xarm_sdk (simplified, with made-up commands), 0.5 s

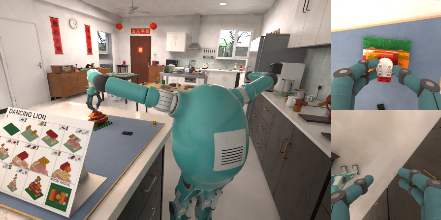R 362 -661 121, -1 -1 -100, -4 -100 1, 45, tips 0 -32 146, 12 30 146, -12 31 147. L 483 568 135, -1 2 -100, 66 -75 -2, 22, tips 0 19 144, 12 -19 146, -12 -20 146. Base. Camera -742 542 502, 88 -36 -31, -36 -93 4
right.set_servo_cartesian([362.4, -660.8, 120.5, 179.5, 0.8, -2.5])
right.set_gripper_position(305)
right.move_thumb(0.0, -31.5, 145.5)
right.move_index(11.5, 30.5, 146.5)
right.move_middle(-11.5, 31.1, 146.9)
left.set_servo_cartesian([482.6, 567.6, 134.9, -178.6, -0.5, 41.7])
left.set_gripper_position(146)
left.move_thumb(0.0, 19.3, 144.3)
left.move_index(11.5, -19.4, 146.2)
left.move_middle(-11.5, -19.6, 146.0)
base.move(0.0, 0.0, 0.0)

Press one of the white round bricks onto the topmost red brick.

right.set_servo_cartesian([362.4, -660.9, 120.5, 179.5, 0.8, -2.5])
right.set_gripper_position(303)
right.move_thumb(0.0, -31.5, 145.6)
right.move_index(11.5, 30.1, 146.4)
right.move_middle(-11.5, 31.4, 146.7)
left.set_servo_cartesian([483.2, 567.3, 120.1, -178.0, -0.2, 42.1])
left.set_gripper_position(44)
left.move_thumb(0.0, -8.1, 130.5)
left.move_index(11.5, 4.4, 136.3)
left.move_middle(-11.5, 2.6, 136.9)
base.move(-0.1, 0.1, 0.0)
